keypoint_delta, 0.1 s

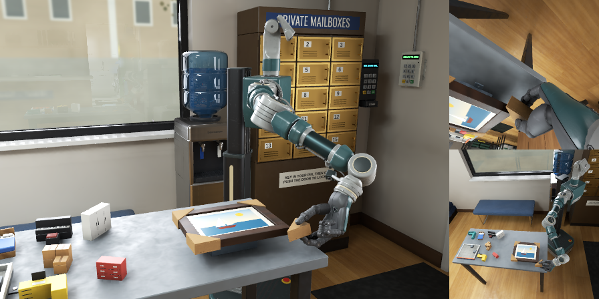R 192 412 885, -91 15 -38, 20 97 -10, 22, tips 15 26 124, 23 64 125, 6 64 125, -10 43 56, -22 41 51. Base. Camera 479, 0 23 97, 100 0 0

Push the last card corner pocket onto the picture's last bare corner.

R497505501502511498495483502t501512497i499492498m500495499r500500500l500500500 B500500500
